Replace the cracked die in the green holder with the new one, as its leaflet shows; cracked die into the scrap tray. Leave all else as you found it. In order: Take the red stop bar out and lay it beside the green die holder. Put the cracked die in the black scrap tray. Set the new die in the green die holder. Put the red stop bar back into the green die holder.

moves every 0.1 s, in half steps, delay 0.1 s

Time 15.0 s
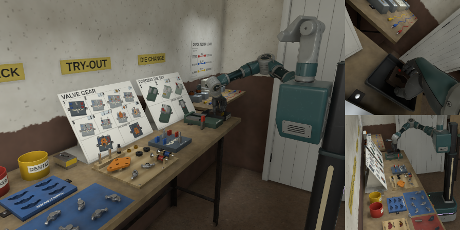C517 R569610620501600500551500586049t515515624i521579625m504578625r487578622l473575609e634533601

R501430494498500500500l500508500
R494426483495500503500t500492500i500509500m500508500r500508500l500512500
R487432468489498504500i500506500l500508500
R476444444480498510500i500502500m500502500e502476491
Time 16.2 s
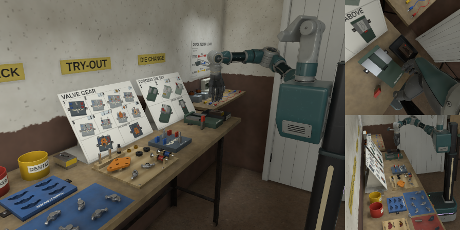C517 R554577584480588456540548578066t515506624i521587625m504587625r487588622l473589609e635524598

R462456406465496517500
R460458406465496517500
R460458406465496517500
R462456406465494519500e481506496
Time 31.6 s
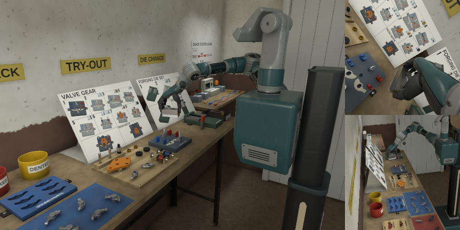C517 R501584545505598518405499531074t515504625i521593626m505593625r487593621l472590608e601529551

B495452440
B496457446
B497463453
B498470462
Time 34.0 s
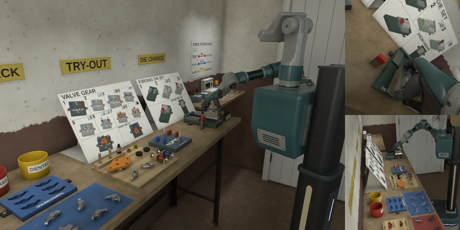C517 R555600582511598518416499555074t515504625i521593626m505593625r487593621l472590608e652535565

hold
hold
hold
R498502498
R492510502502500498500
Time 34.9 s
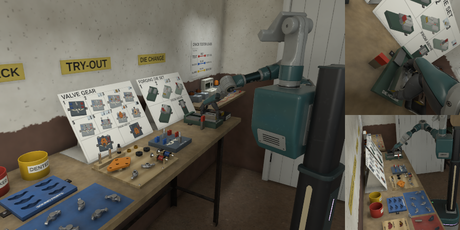C517 R553604584512598519416500555074t515504625i521593626m505593625r487593621l472590608e649537567

R470498514e470498504
R467498519e468500504
R458498523e460500506
R454498526e454502505
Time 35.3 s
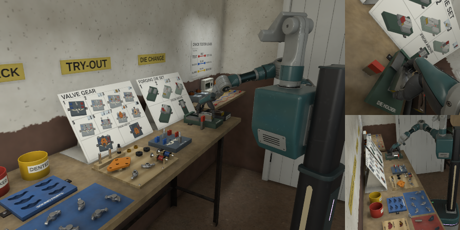C517 R547604588512598519416500555074t515504625i521592626m505593625r487593621l472590608e643536567

R458498523e458502505
R471504516t500529497i500485500m500491499r501495501e470502502
R484502509t500510500i500495500m500497500r500498500
Rt500500501i500501500m500501500r500501500
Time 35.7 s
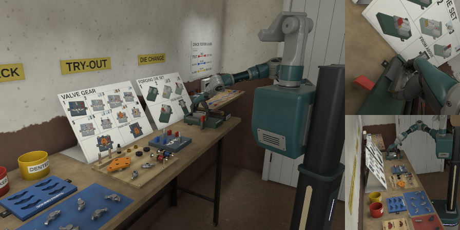C517 R540604592512598519416499555074t515503625i521592626m504592625r487593621l472590608e636536568

Rt500500501i500502500m500502500r500502500l500502500
R502500498500500500500t500501500i500503500m500503500r500503500l500503499
R502498498503500505500t500500499i500503500m500503500r500504500l500503499
R502496498506500511500t500495500i500506500m500506500r500506500l500505498
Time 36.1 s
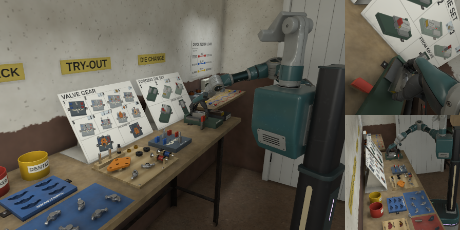C517 R539604593511598519416499555079t515500625i521594625m504595625r487595622l472593608e634536568

R502494500511500516500t500494500i500504500m500504500l500507497
R500494500514500520500
R493496504509500514500
R483498508504500507500
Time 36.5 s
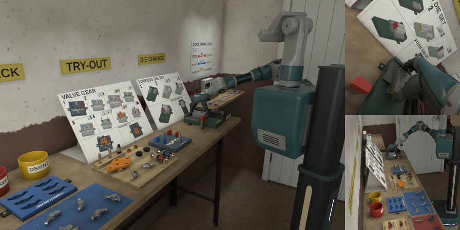C517 R539603594502597525417487554090t515494625i521599625m504599625r487600622l472599605e639538569

R476498511
R476498513t500504501
R476498513t500507502
R478498513t500510502
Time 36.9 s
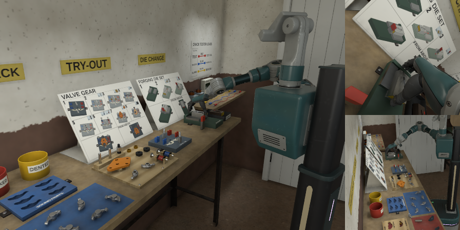C517 R536603596499596527417484554096t515487623i521599625m504599625r487600622l472600605e637539569

R485498507t500512503
Rt500513503
Rt500512502
Rt500512502
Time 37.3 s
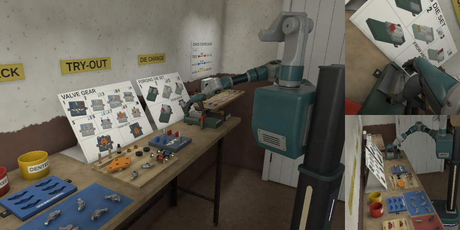C517 R533603598499596527417484554093t515491624i521599625m504599625r487600622l472600605e634539569

hold
hold
Rt500508501
R500492498
R501482496498500500500
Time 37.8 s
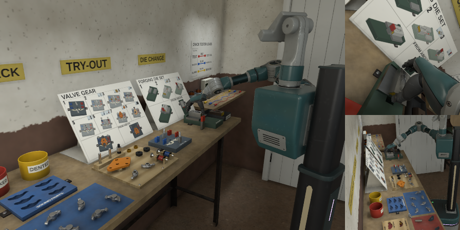C517 R533603598499596527417484554089t515495624i521599625m504599625r487600622l472600605e634539569

R504464491494500499500t500502501i500495500m500494500r500495500l500496502
R511444483490500500500t500501500i500489500m500489500r500489500l500491504
R514442471488500500500t500499500i500489500m500488500r500488500l500490504
R517458452486502501500i500489500m500488500r500488500l500489503
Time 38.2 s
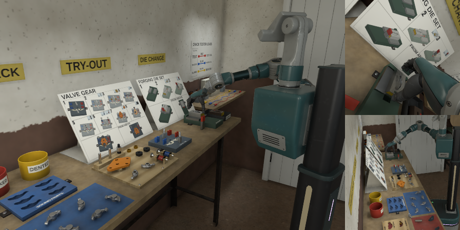C517 R534596596499598522417486555078t515497625i521591626m504591625r487592622l472594608e636536568

R516476429484502501500t500498500i500489500m500488500r500488500l500489501e519480492
R516488409482500500500i500489500m500488500r500488500l500488500
R514492401482500500500i500488500m500488500r500488500l500490499
R513496405484500499500t500503501i500499500m499500500r500495500l500495500
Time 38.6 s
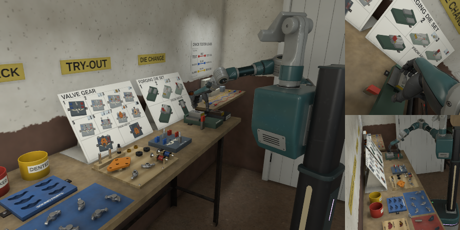C517 R538592581498599511418492556066t515495625i521577626m504576625r487577622l473578609e641532567

R511496424488500500500t500518501i500494499m500499499r500497500l500497500
R508498447492500500500t500504500i500495500m500496500r500496500l500496500
R504498471t500504499m500495500
R501498485498500500500t500504498m500496500
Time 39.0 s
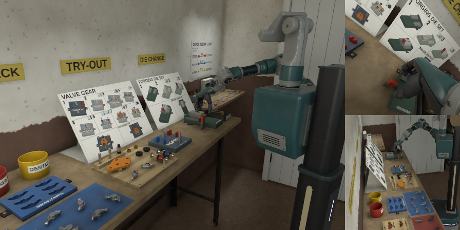C517 R540591567498600503418496557051t515504626i521570625m504571625r487570622l473572609e642531566

R501498494498500500500t500507499
Rt500510500m500499500
Rt500512500
Rt500514500
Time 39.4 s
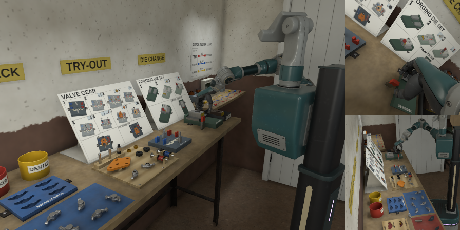C517 R540591566497600502418497557041t515513625i521569626m504569625r487569622l473571609e642531566

Rt501514498i500493498m500496499
R497500496t500502500i500500499m500499500
Rt500503500i500499500
Rt499500501i500504501m500502501
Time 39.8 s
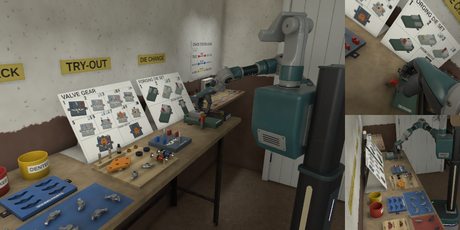C517 R540591566498600502418497557025t516526624i521565624m504566625r487569622l473571609e642531566

hold
Rm500501500
hold
R500500498t500503500i500497500m500497500r500497500l500497500
R500508498t500505499i500498500m500499500
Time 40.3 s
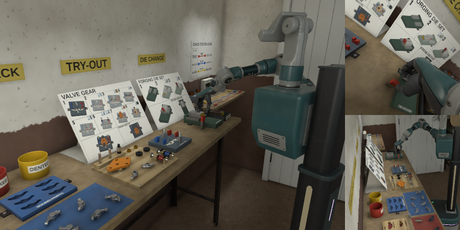C517 R540591566498600502418497557027t515526625i521568625m504568625r487568622l473571609e642531566

R502516498t501510498i500496499m500497499r500498500l500497500
R501530496t501500500i500499500m500499500
R501538496t500499500i500498500m500497500r500497500l500498500
R499536496t499501501i500497501m500496501r500495500l500495500
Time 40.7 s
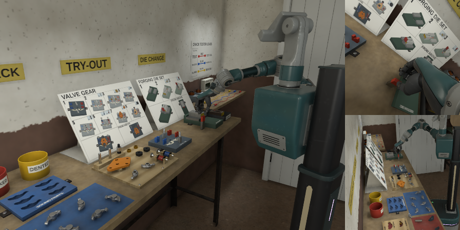C517 R540595566498600502418497557019t516531624i521565625m504566625r487566622l473568609e642533567

R500524498i500496500m500495500r500495500
R500512498t500503500i500495500m500495500r500495500l500495500
Rt500505500i500494500m500494500r500495500l500495500
Ri500495500m500495500r500495500l500495500
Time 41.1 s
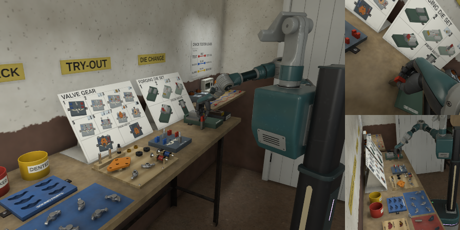C517 R540600566498600502418497557011t515533624i521560626m504560625r487559622l473562609e641535568

Rt500499500i500494500r500494500l500495500
Rt501506498i500497499m500499499l500495500
Rt501514495i500494497m500498498
R499500496t502520493i499493497m500497498
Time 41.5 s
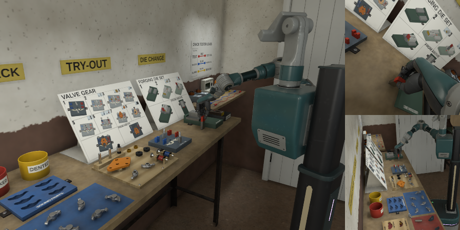C517 R540600566498600502418497557009t515533625i521557626m504557626r487553622l473556609e641535568

Rt502517494i499492497m500495498
Ri499490496m500494497r500499500l500499500
R499492496e502492498
R500482498e503486495
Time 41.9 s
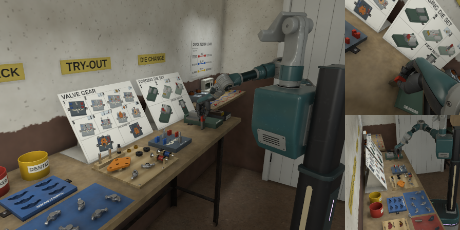C517 R540600566498600502418497557007t515536624i521558626m504558625r487552622l473554609e641535568

R500462500
R501442504
R504436518
R510452537
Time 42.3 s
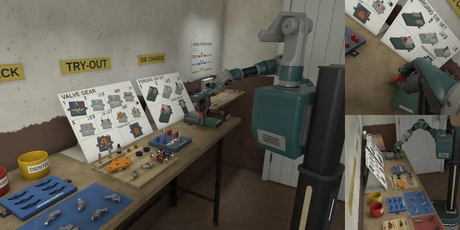C517 R540592567497600502418497557007t515536624i521558625m503558625r487552622l473554609e642532566

R519474563500498500500
R524488587500496500500
R525498591
R518506578500498500500
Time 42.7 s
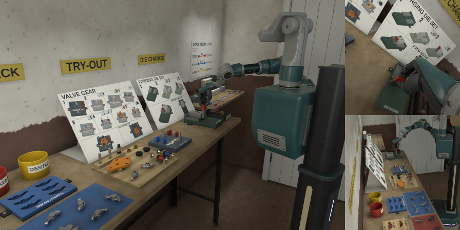C517 R543587579497600502417497556007t515536624i521558625m503558625r487552622l473554609e648532566

R509512551e507512503
R499518527502498500500e496506503
R496518509
hold
